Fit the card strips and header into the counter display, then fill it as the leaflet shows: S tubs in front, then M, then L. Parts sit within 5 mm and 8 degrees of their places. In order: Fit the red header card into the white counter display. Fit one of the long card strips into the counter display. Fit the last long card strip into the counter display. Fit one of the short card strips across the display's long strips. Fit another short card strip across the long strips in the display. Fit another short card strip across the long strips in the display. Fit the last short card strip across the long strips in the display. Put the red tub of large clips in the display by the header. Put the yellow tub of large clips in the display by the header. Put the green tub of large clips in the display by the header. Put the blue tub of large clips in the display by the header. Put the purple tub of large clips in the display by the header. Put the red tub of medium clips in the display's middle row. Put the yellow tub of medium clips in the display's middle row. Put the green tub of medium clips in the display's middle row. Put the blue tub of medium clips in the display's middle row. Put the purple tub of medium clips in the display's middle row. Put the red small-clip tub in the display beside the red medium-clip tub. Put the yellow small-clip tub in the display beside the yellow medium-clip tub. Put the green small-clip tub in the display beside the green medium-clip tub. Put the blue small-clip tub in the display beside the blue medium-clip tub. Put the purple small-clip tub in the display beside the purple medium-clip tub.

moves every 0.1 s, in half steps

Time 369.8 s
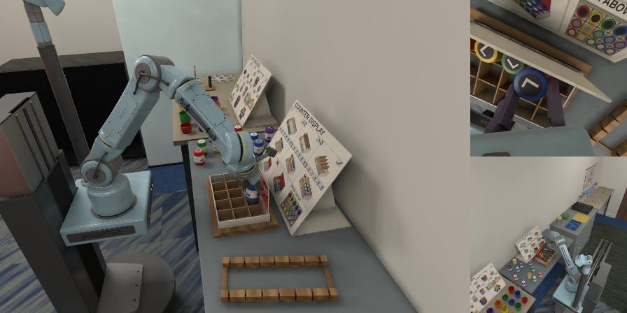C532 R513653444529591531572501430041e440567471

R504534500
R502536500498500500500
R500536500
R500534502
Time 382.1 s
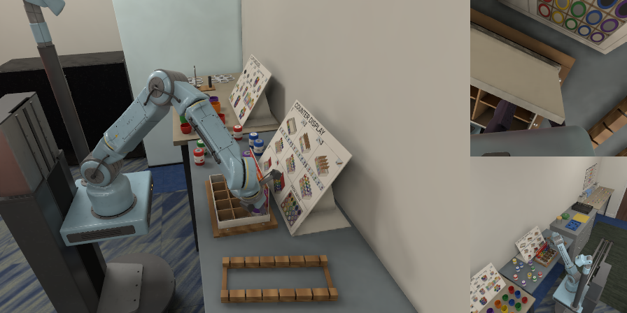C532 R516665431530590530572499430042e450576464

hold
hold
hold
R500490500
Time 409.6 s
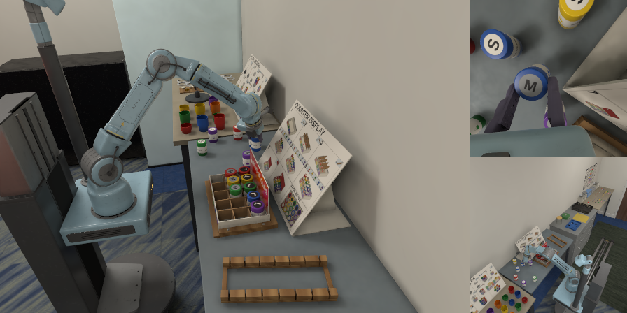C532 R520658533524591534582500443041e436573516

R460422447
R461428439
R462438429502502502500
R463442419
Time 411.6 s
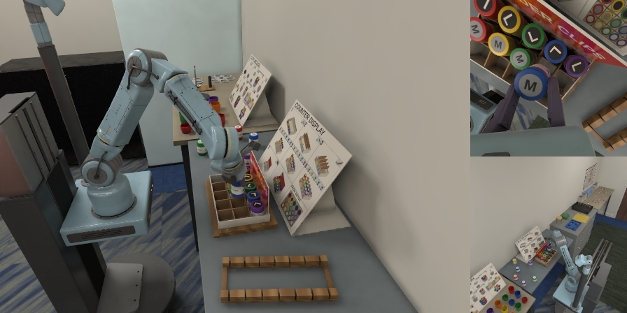C532 R501647442524591535582501442041e435563473

hold
hold
R500522500500500498500
R500544500498500498500
R500548498
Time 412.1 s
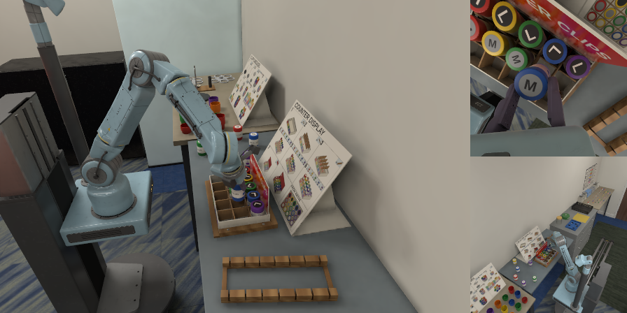C532 R501652442525591535582500442041e437565473

R500540500
R500542500
R500546502
R500538500
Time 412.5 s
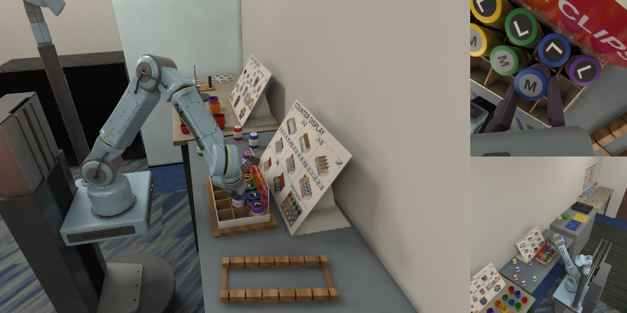C532 R501661442525591534582500442041e442568472

R500526498
R500512500
R500504500
hold
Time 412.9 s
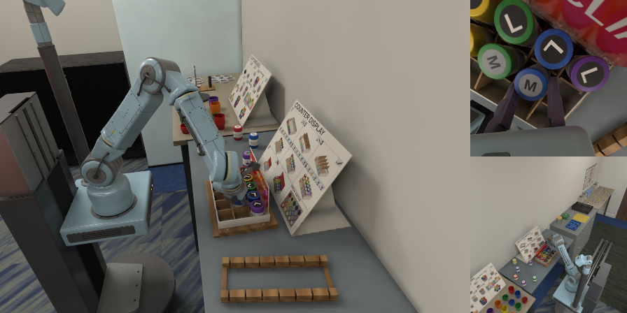C532 R501665442525591534582499442041e443570472

hold
R500500500500500500512
hold
hold
hold
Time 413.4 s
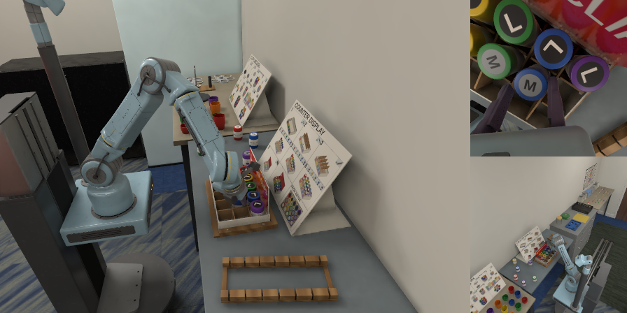C532 R501665442525591534582499442054e444570472

R500498500
R502484500
R504466500
R502446514
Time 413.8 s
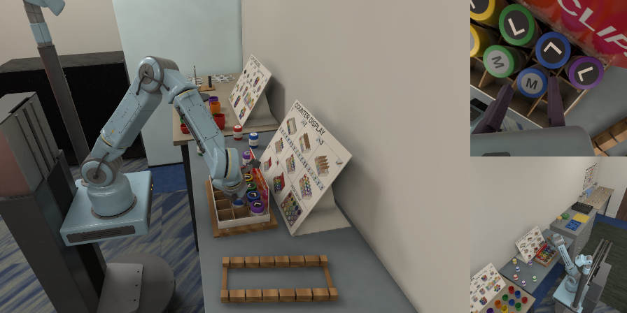C532 R502662442525591534582499442054e442568472

R502436536
R497452564
R490476585
R485496597
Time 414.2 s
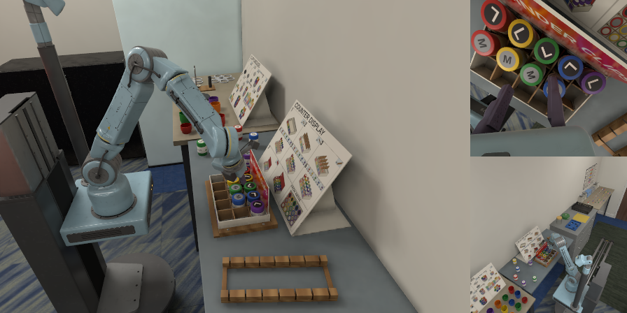C532 R501652455525591534582499442054e433562479

R484504601
R487508597
R489512597
R497512596
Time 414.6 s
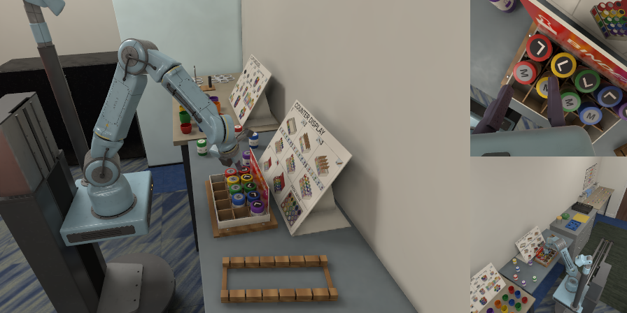C532 R498653474525591534582499442054e426559488

R507512597
R519512595
R530512592
R544512586
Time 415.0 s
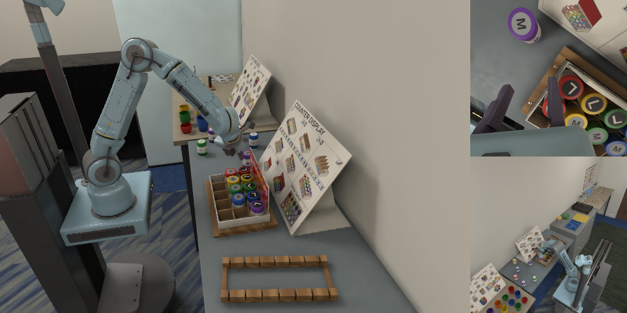C532 R501656497524591534582500442054e426560497

R551510578e528530552
R547508560
R537504543
R522500519
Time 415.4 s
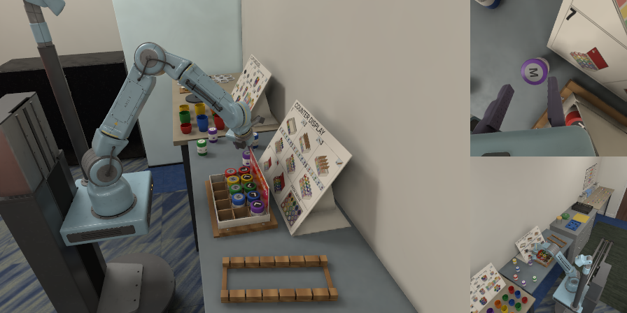C532 R511658511524591534582500442054e432566506

hold
hold
hold
R500516500
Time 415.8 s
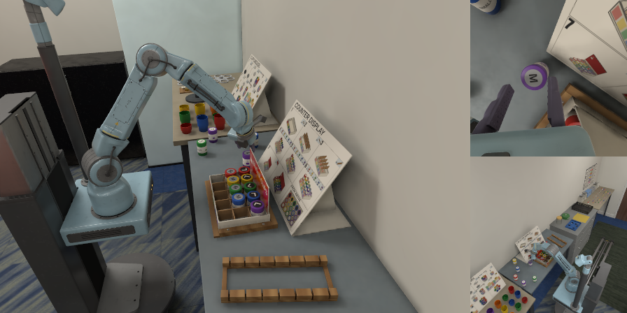C532 R512658511524591534582500442054e432567507

R500530502
R500534502
R498528502
R496522502
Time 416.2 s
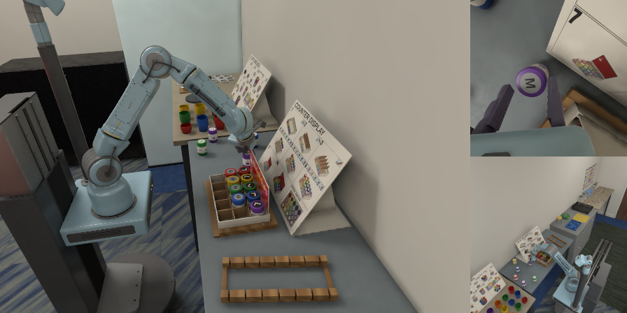C532 R511664512524591534582500442054e435569507

R496516502
R496510502
hold
R500500500
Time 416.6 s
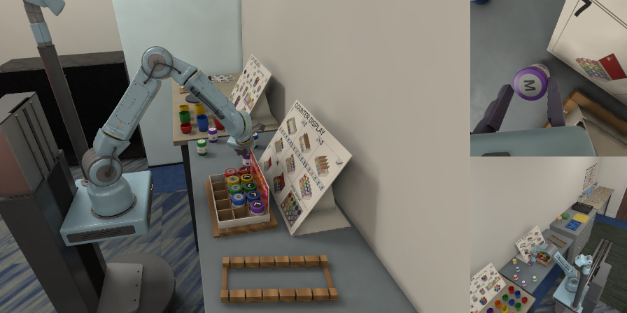C532 R511666512524591534582500442054e436569508

hold
R500500500500500500460
R500500500500500500460
R500500500500500500460
R500500500500500500460
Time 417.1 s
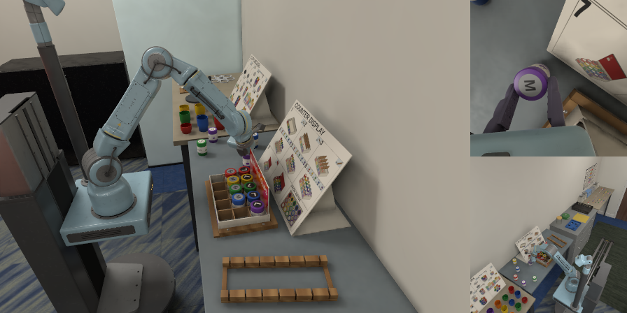C532 R511666512524591534582500442042e436569508

R500500500500500500490
R500500500500500500490
R498496498500500500490
R493478489
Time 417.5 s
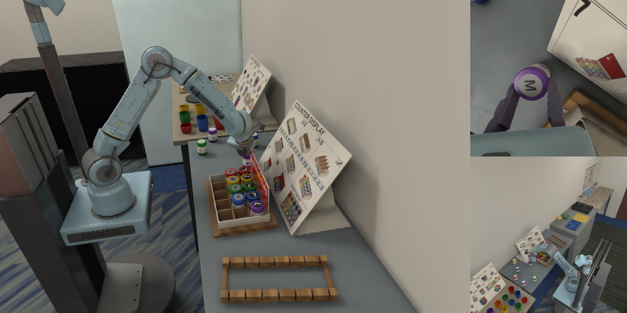C532 R510666512524591534582500442042e435569507

R484458478
R473438459502500500500
R465430441
R464426427
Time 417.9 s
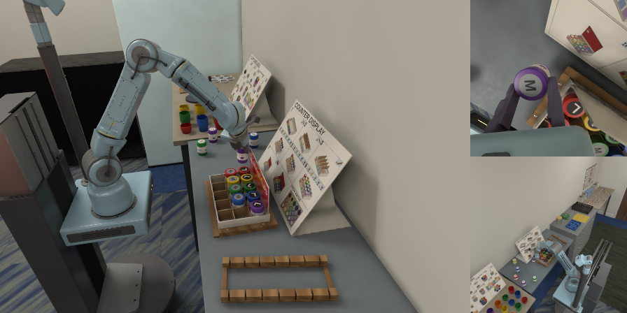C532 R504652502525590535582500442042e427562501

R467432420
R470442410
R477452403
R484466395
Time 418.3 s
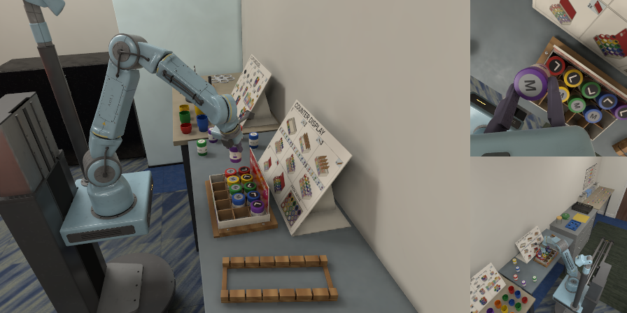C532 R499640482525590535582500443042e419556491

R492480392
R500498393
R507508390
R511518391
